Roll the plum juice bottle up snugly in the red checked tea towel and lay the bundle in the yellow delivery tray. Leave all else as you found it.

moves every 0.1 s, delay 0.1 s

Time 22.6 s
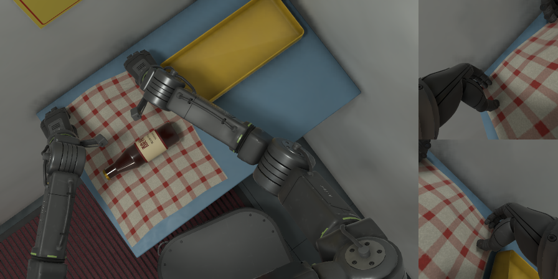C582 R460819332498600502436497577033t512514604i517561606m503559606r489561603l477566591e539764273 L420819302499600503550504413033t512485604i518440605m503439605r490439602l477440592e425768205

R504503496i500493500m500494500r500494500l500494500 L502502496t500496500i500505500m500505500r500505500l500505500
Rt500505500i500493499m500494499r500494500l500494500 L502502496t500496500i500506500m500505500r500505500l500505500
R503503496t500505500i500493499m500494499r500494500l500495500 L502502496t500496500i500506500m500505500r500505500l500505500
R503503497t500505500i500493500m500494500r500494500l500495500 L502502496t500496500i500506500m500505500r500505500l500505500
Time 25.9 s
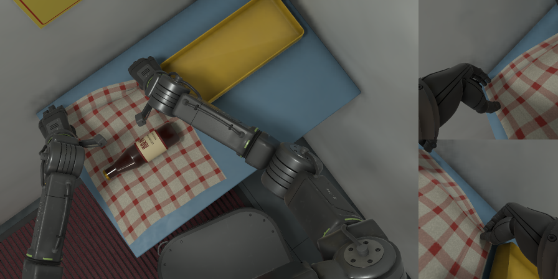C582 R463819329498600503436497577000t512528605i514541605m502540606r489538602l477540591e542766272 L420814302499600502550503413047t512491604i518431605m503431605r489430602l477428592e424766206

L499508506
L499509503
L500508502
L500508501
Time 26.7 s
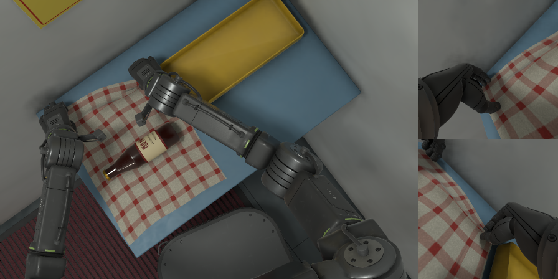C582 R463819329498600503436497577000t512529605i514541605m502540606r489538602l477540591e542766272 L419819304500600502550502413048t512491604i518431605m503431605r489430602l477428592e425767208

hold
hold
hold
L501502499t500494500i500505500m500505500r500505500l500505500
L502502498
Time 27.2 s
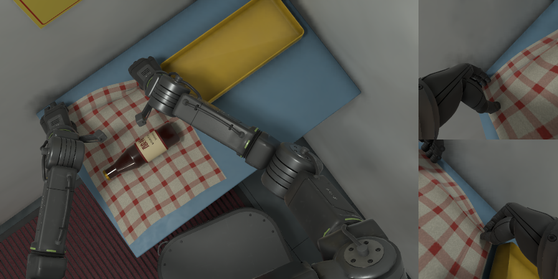C582 R463819329498600503436497577000t512529605i514541605m502540606r489538602l477540591e542766272 L419820304500600502550502413046t512490604i518431605m503431605r489431602l477429592e426767208

L502502497i500505500r500505500
L502502497t500496500i500505500m500505500r500505500l500504500
L502502497t500496500i500505500m500505500r500505500l500504500
L502502496r500506500l500504500
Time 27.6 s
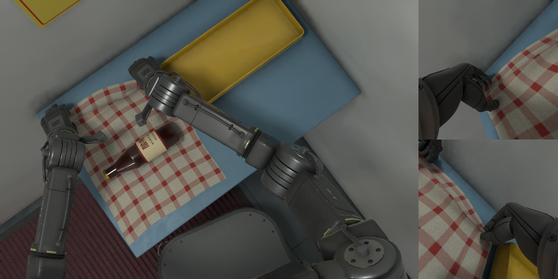C582 R463819329498600503436497577000t512529605i514541605m502540606r489538602l477540591e542766272 L420820303500600502550502413035t512485604i518438605m503437605r489437602l477435592e426767207

L503503496t500496500i500504500m500505500r500506500l500504500
L503503496i500504500m500505500r500506500l500504500
L503502496t500497500i500504500r500506500l500505500
L502502496t500497500i500504500m500504500r500506500l500505500
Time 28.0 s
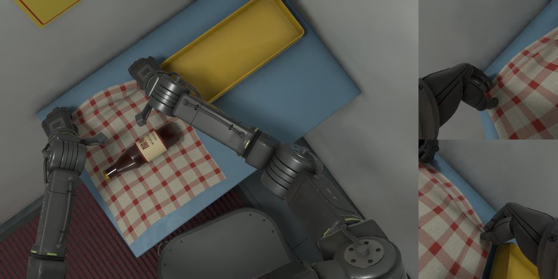C582 R463819329498600503436497577000t512529605i514541605m502540606r489538602l477540591e542766272 L420820302500600502550502413027t512481604i518442605m503442605r489444602l477439592e426767206

L502502496i500504500m500504500r500506500l500505500
L502502496t500497500i500504500m500504500r500506500l500506500
L503503496i500504500m500504500r500506500l500506500
Lt500497500i500504500m500504500r500506500l501506500
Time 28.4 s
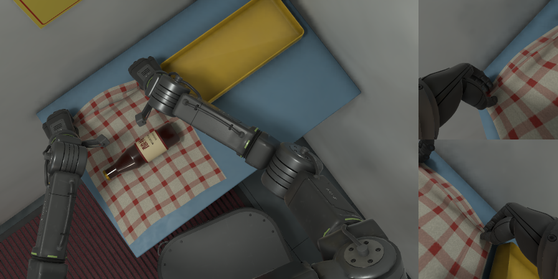C582 R463819329498600503436497577000t512529605i514541605m502540606r489538602l477540591e542766272 L421820301500600502550502413018t512477604i518446605m504447605r489452603l476447592e425768205

L503503496t500497500i500505500m500504500r500506500l501506500
L502503496t500497501m500504500r500506499l500506500
L502503496t500497501i500505500m500504500r500506499l500506500
L502503496t500496500i500505500m500504500l500506500
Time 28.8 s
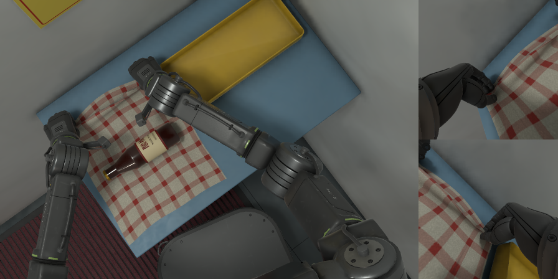C582 R463819329498600503436497577000t512529605i514541605m502540606r489538602l477540591e542766272 L422819300500600502550502413010t512473604i518451605m504452605r489459602l476454592e425768204

Lt500495500i500505500m500504500r500503500l500506500
Lt500495500i500506500m500505500
Lt500495500i500506499m500505500
Lt500494500i500508498m500505500
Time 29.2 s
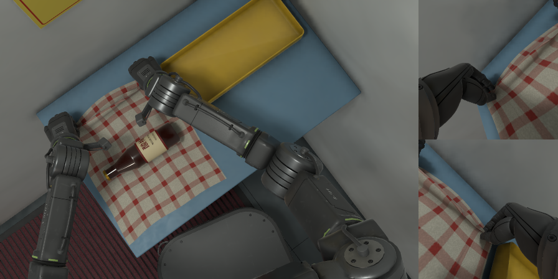C582 R463819329498600503436497577000t512529605i514541605m502540606r489538602l477540591e542766272 L422819300500600502550502413002t512471605i518455606m503456606r489462602l476460592e425768204

Lt500493500m500506500
Lt501494498i499504499m500502499
Lt501486495i499507497m500505497
Lt502480493i498511496m501507497
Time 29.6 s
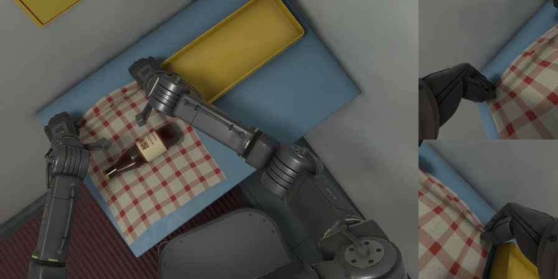C582 R463819329498600503436497577000t512529605i514542605m502540606r489538602l477540591e542766272 L422819300500600502550502413001t512470606i518457606m503457606r489462602l476460592e425768204

Lt502479492i499512495m501507497
hold
hold
Li495509496
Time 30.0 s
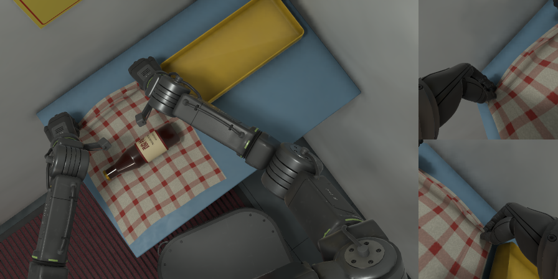C582 R463819329498600503436497577000t512529605i514542605m502540606r489538602l477540591e542766272 L422819300500600502550502413000t513469605i522460605m504458606r489462602l476460592e425768204

hold
Lt502480493
Li498510496
hold
R501502499500500500500 L499503498500499501500
R503495496502500501500 L502496496502499502500
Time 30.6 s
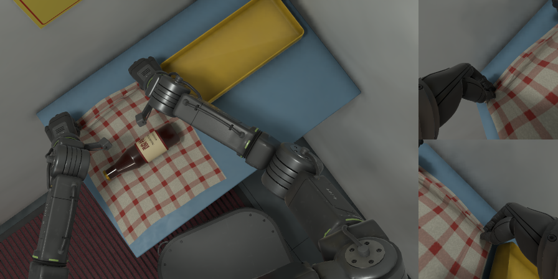C582 R463819329498600503436497577000t512529605i514541605m502540606r489538602l477540591e542766272 L422819300500600502550502413000t512469605i520459605m504458606r489462602l476460592e425768204

R506485492504500503500 L505487492504500503500
R510472487507500505500 L509473486507500505500
R514460481509500506500e536512492 L513461480509500506500
R519456473511500508500 L518456473512500508500e490499468
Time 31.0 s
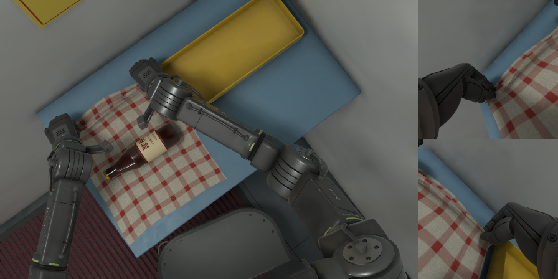C582 R464814327495600507436491576000t512529605i514542605m502540606r489538602l477540591e549770269 L423814298496600506550508414000t512468605i520459605m504458606r489462602l476460592e424769198

R523456467513500509500 L522457468514500509500e492499464
R527462461515500511500 L526462463515500511500
R529467457517500511500 L529468459516500511500
R532474454518500512500 L531475455517500512500
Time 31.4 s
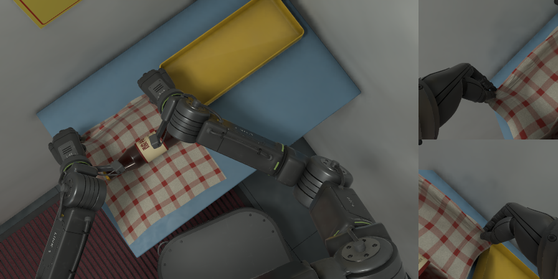C582 R471800317485596521438474574000t512529605i514542605m502540606r489538602l477540591e564775261 L430801288486597521548525416000t512468605i520459605m504458606r489462602l476460592e423769185

R534481452518500513500 L533481452519500513500
R535492450519500514500 L533492450520500514500e517501447
R535503450520500514500 L534502450520500514500e520499447
R533513452519500513500 L533513452519500513500e522498452
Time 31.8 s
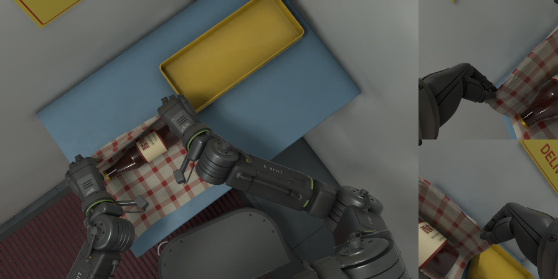C582 R480794305473589538442454567000t512529605i514542605m502540606r489538602l477540591e576778249 L438795276474589537544545422000t512468605i520459605m504458606r489462602l476460592e427770173

R530519455517500511500e528496421 L531519456517500511500e522497459
R526525460514500509500e516493424 L527524462514500509500
R523529466511500507500 L523527468511501507500
R519533471508500504500 L519530473508501505500
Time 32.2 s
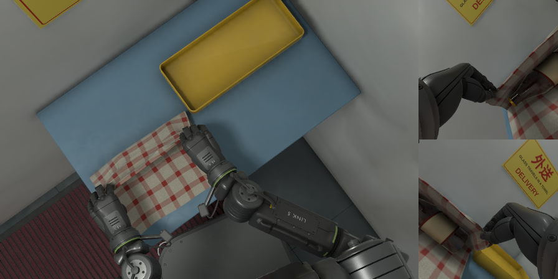C582 R490798290461574555451433556000t512529605i514542605m502540606r489538602l477540591e587777219 L449799261462575554536566434000t512468605i520459605m504457607r489462602l476460592e436769157

R517534474506499503500 L517531476506500504500
R514531478505499502500 L515528480505500503500
R512526482504499503500 L513524484504500503500
R508518488 L509516490
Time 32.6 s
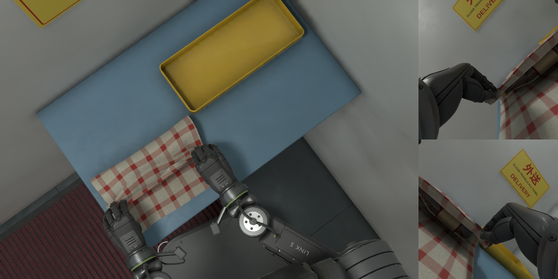C582 R495807283458569560453428551000t512529605i514542605m502540606r489538602l477540591e590775214 L454808254459569559533572439000t512468605i520459605m504457607r489462602l476460592e440770155

hold
L501504497
hold
hold
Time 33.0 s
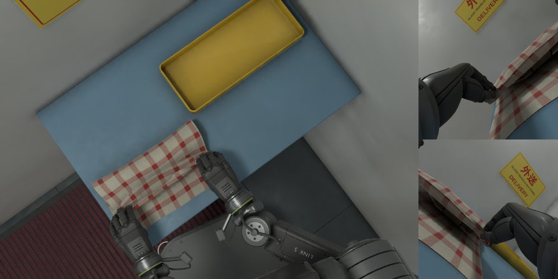C582 R497810280457567560455426550000t512529605i514542605m502540606r489538602l477540591e592775216 L455811252458568560532573440000t512468605i520459605m504457607r489462602l476460592e441770154

R501502500
hold
hold
L499503501
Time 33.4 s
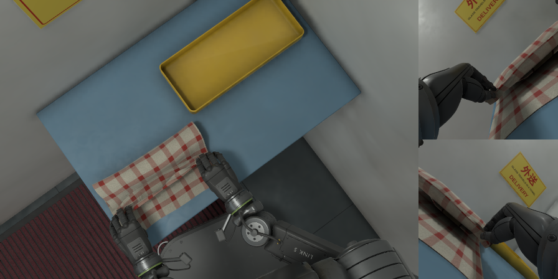C582 R497810280457567560455426550000t512529605i514542605m502540606r489538602l477540591e592775216 L455811252458568560532573440000t512468605i520459605m504457607r489462602l476460592e441770154

hold
hold
hold
hold
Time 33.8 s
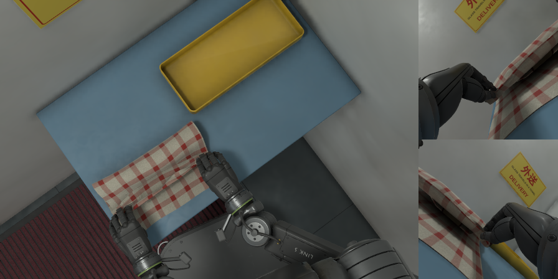C582 R497810280457567560454426550000t512529605i514542605m502540606r489538602l477540591e592775216 L455811252458568560532573440000t512468605i520459605m504457607r489462602l476460592e441770155

hold
Rt504518494i503493498m501494497
Rt519525491i504509502m500509503r499506502l500501501
Rt532533483i505538501m499538506r496528505l493511502
Rt535541473i505562488m497570494r494558498l487533500
Rt521538466i504565476m500573482r495568484l487550489
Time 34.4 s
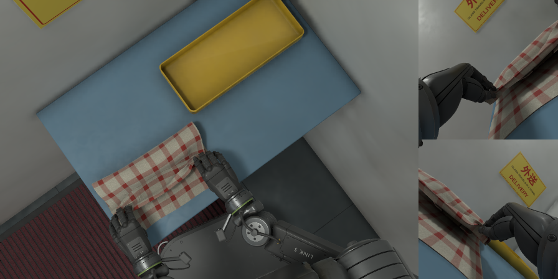C582 R497810281457567560454426550000t536551597i519562609m501561612r487553607l473545593e592775216 L455811252458568560532573440000t512468605i520459605m504457607r489462602l476460592e441770155

Rt508529469i503548472m503553474r498556475l494548482
Rm504524482r502530481l501533480
Rt495510490i501508491m503509491r502512490l503516487
Rt494504498i500503496m501505494r502505495
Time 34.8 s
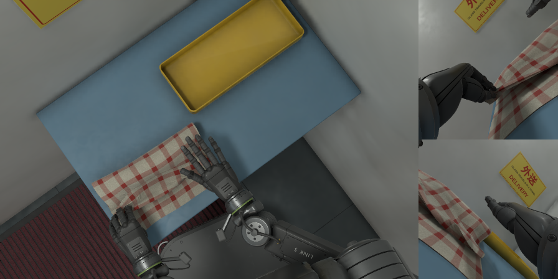C582 R497810281457567560454426550024t552585563i522618585m503625591r484619585l464599576e592775216 L455811252458568560532573440000t512468605i520459605m504457607r489462602l476460592e441770155

Rt496501501i500503497m500503496l502503497
Rm500503496
R498502502499501499500t499500501 Lt502486495i497506498m500503498r499496501l499497501
R495502505496501498500m500503496 L501501499t501505500i499489502m499486501r498481504l496484503
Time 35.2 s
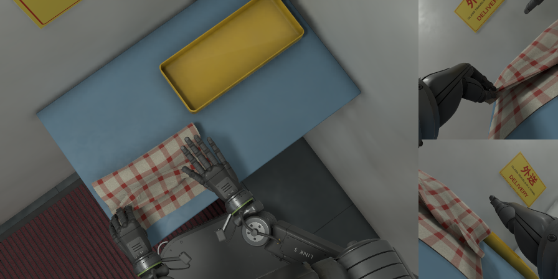C582 R497810281457567560454426550023t547587563i522620583m504627589r485622582l467603572e592775216 L455811252458568560532573440000t512468605i520459605m504457607r489462602l476460592e441770155

R490502511492502495500i500502497e474504476 L502501498t501528501i499468503m499468501r497466503l497466500
R484500517488503494500e466506479 L502501497t502536499i500463501m500465499r499462500l502462496
R477499522485504493500t501500500 L502502497t500532499i499470499r502472497l504472493
R470499524482504492500i500501498 L502502497t500517498i499484497m501486497
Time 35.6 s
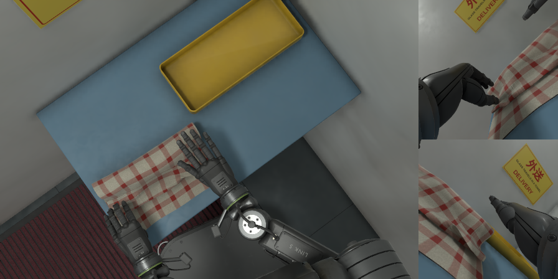C582 R494811284462574555452433557024t547587563i522620582m504627588r485622582l467603572e582777211 L456811252458568560532573440053t513494606i519430609m503427607r487427605l474426592e441770154

R460503521481503491500e474515556 L501500494i499489497m500493499r502494498
R448508515483501491500t499501500i500501498e468514567 L499497488l500496498
R442513510487500493500i501502497e458510559 L493492480498500499500i500493498
R442516505491500495500e452505541 L484487471495500497500
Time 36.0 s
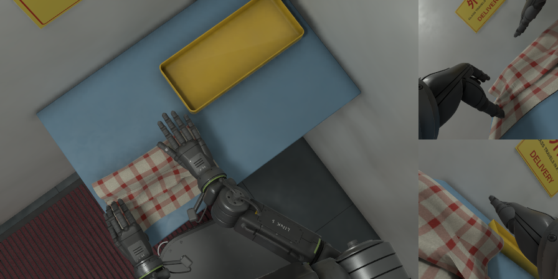C582 R481812291471586541450450570023t547587563i522619584m504627588r485622582l467603572e572781228 L456810249458568560532573440074t513505605i517420607m503417605r489417602l477420590e439769152

R454520502t498501500e457502523 L474484464491500494500
R471524500t501500500 L465481461487500491500
R489524495 L462481462484500489500
R504520488 L463481466484500489500
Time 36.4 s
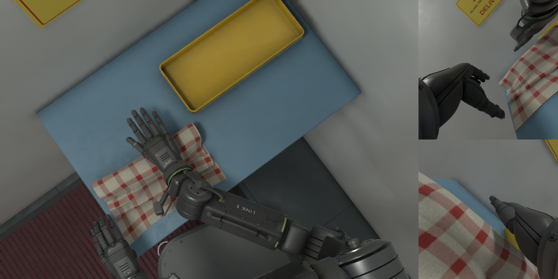C582 R467817291475590536448456573023t546588562i523619583m504627588r485622582l467603572e561782233 L449806239462575555536566434074t513505605i517420607m503417605r489417602l477419589e431760145

R515514478 L470484472485500491500
R522508469 L477488478488500493500e459452503
R527505462t499500500 L485493485492500495500e470465506
R530505459
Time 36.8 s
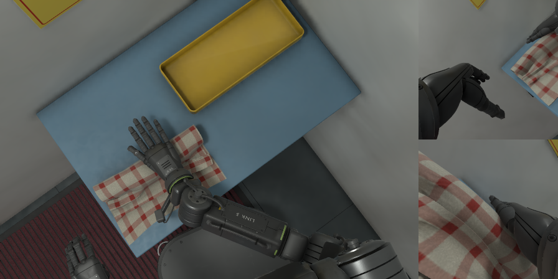C582 R470821284474590536448456573023t547587562i523619583m504627588r485622582l467603572e566782226 L438801228473587540543548423074t513505605i517419607m503417605r489417602l477419589e414740142

R532505457
R531504457e533492469 L499500500
R532504456t499500501e533489470
R532504456t499499502e533487471
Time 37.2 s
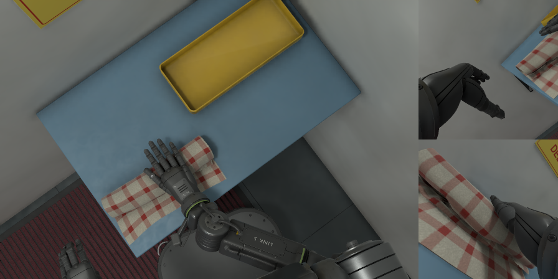C582 R480821271474590536448456573022t546589560i523619583m504627588r485622582l467603572e576780216 L436800227474589538543546422074t513505605i517419607m503417605r489417602l477418589e412738143

R532504456500501499500
R531504456t500498503e529482466
R528503460t502498504m500503496e525482469
R524503467i500502497m500503496l499498501e522484475
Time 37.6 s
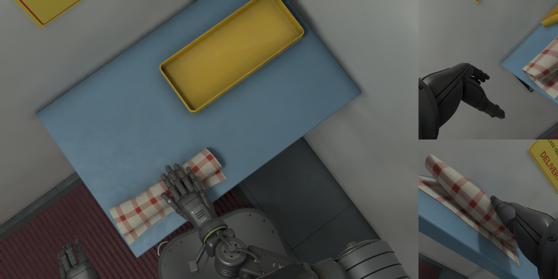C582 R490821257474590536449455573024t545588562i523621581m504628587r485622582l467604570e585775206 L436800227474589538543546422075t513505605i517419607m503417605r489417602l477418589e412738143

R517503477t501500500i500501498m500502497e516488484
Ri500502497m500502496e510493491
R505504494m500502496l500501500
Ri500501497r500499501
